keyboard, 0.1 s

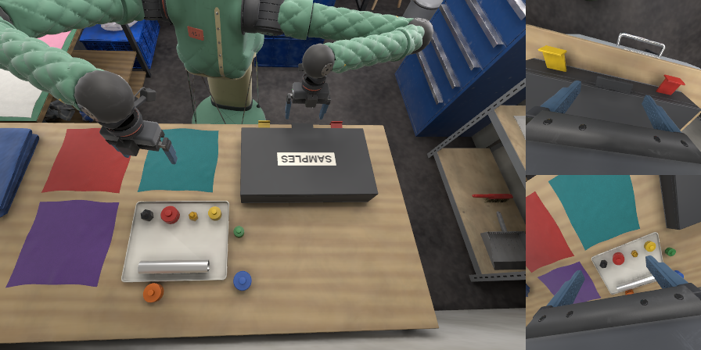R -261 557 307, 0 100 0, 99 0 -14, 110. L 176 695 558, 0 99 -10, 100 0 3, 110. Base. Camera 825, 4 91 42, 100 -4 0

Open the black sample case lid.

L> f5 w1 x10
